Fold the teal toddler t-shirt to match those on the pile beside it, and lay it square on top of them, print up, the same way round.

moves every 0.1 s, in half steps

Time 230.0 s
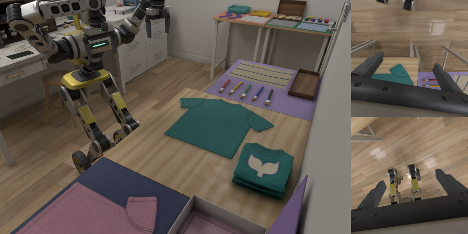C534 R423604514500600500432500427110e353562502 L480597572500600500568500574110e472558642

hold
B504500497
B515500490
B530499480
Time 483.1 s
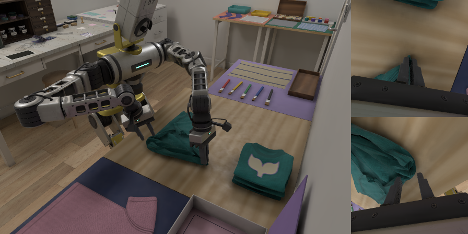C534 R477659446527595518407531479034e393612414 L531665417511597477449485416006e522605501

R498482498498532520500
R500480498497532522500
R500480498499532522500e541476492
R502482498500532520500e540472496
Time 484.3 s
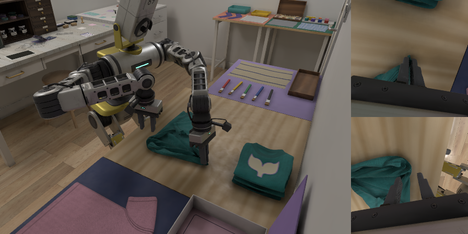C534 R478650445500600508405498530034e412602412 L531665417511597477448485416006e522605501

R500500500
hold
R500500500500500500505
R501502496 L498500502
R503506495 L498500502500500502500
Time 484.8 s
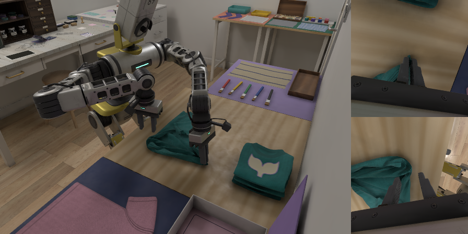C534 R478650445500600508405498530039e412602412 L531665417511597477449485416006e522605502

R504514489500502502500 L496498501499500504500
R506520483500504502500 L494498501497500503500
R506522481500506500500 L492498500497500503500
R506524481500506500500 L491498502497500505500
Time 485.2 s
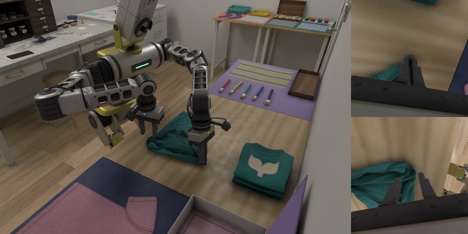C534 R479654441500600508406497533039e412604412 L529664417508596475449482416006e524604503

R506526483 L491498502497500505500
R505528487498504500500 L491498502
R502530490498506500500 L490498500499502504500
R502530492500506502500 L490498500497500505500
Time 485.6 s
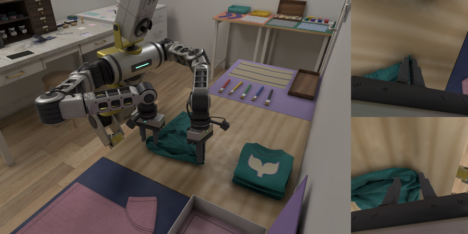C534 R480661438500600507407497536039e412607411 L527664417505596473449479416006e526603504

R503530497500504502500 L491500502497500505500
R502526498498504500500 L493500503
R500520500 L494500501499500504500
R500512500500502500500
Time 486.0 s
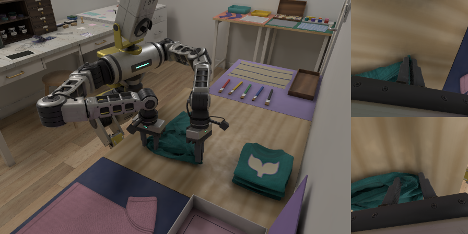C534 R480666438499600506408497539039e412609411 L526664418502596472450477416006e528603505

hold
hold
R500500500
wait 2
R500504500
R500508500
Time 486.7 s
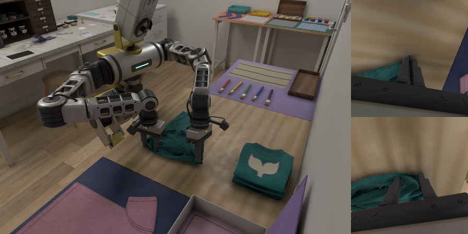C534 R480667438499600506408497539039e412609411 L526664418502596472450476416006e528603505

hold
R500504500
R500504500
hold
R500504500
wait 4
R498506500
hold
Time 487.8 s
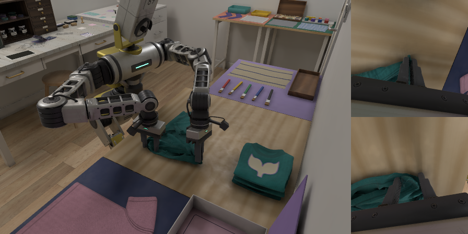C534 R480667438500600506408497539039e412610411 L526664418502596472450477417006e528603505

hold
R500504500502500502497
hold
R498506502500500502497
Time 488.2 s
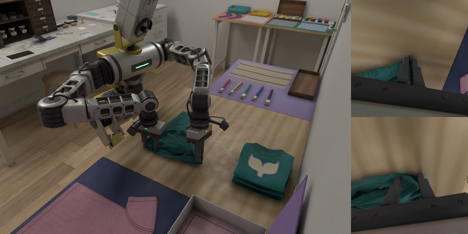C534 R480667438499600506408497539036e412610411 L526664418502596472450477417006e528603505

hold
R498504502502500500497
hold
R498506500500500502497
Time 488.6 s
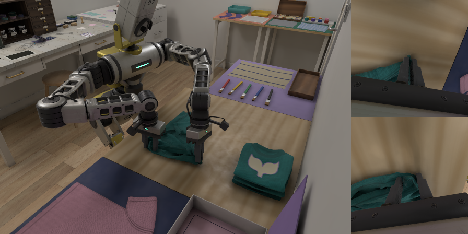C534 R480667438500600507408498539031e412610411 L526664418502596472450477417006e528603505

hold
R498504500502500502497
hold
R498506502500500502497
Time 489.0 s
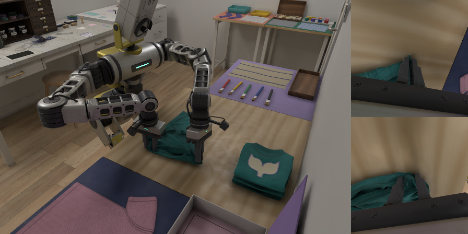C534 R480667438500600507408497539026e412610411 L526664418502596472450476417006e528603505

hold
R498504502500500502497
hold
R498506500502500500497
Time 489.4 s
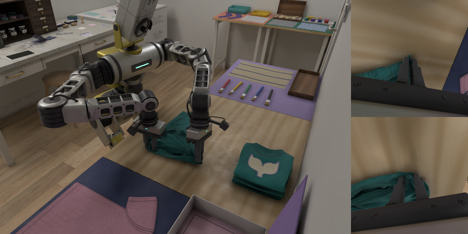C534 R480667438500600506408497539020e412610411 L526664418502596472450476417006e528603505

hold
R498506500502500502497
hold
R498506502500500502497
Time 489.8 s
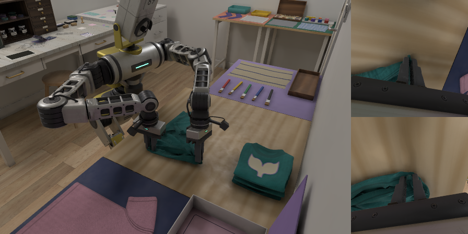C534 R480667438500600506408497539015e412610411 L526664418502596472450476417006e528603505

hold
R498504502500500502497
hold
R498506500502500500497
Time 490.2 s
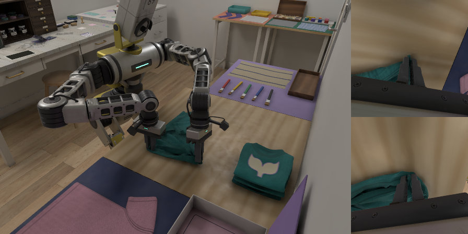C534 R480667438499600506408497539010e413610411 L526664418502596472450477417006e528603505

hold
R498506500500500502497
R498506500500500502500
hold
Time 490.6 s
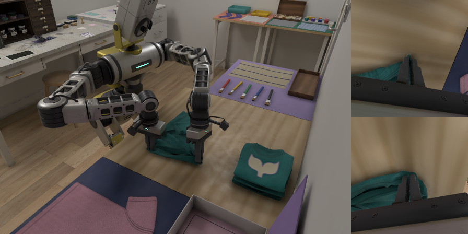C534 R480667438500600506408497539005e412610411 L526664418502596472450476417006e528603505

hold
hold
R498506502500500502506
hold
R498506500502500500506
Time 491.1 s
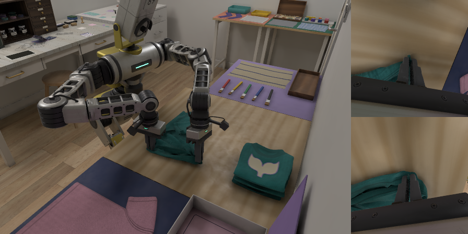C534 R480667438499600506408497539005e413610411 L526664418502596472450476417006e528603505

hold
hold
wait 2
R498504500 L498498500
R498500500 L498496500498500502500
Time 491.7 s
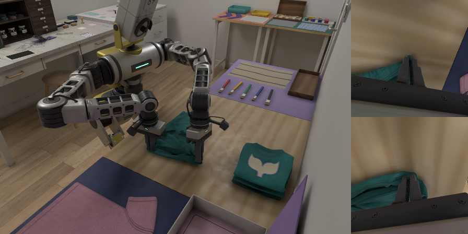C534 R480667438500600507408497539005e412610411 L526664418502596472450476417006e528603505

R496494499500500498500 L497492497
R496488499501500496500 L495488497495500503500
R497480497503500495500 L491484496495502503500
R497474497503500495500 L491482496493502503500
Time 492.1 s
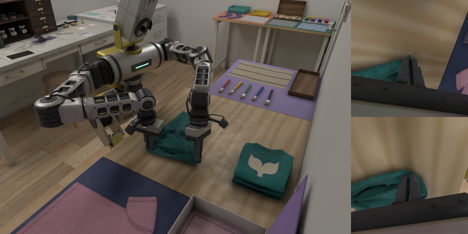C534 R480665437502600508408499539005e410609411 L524661417500595469450473418006e529601506

R493474494504500493500 L487482495493500505500
R491474492504500493500 L487484495493500505500
R490474490504502493500 L485486493493500505500
R490476488504502493500 L484486490493500505500
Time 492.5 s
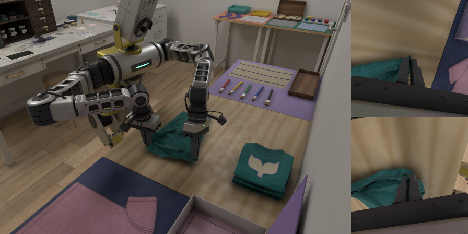C534 R478660436507599510408503539005e404609412 L522658416497593465451468419006e530599507

R487480485504500493500 L482488488493500505500
R486482481504500493500 L482492488493502505500
R486488481503502495500 L482494488493502505500
R484492478503502495500 L483496486493500505500
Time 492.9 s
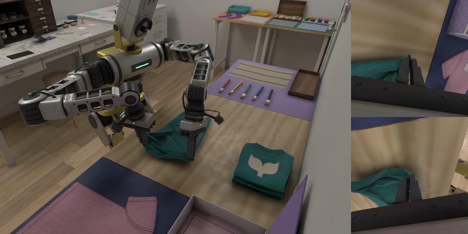C534 R475655432513598513409507541005e397609414 L518655413493591459452461422006e530599507

R484496478504500493500 L483498484493500503500
R484500478504500493500 L483498484495500503500
R487504483501500494500 L486500489495500503500
R491504486501500496500 L490502492495500503500
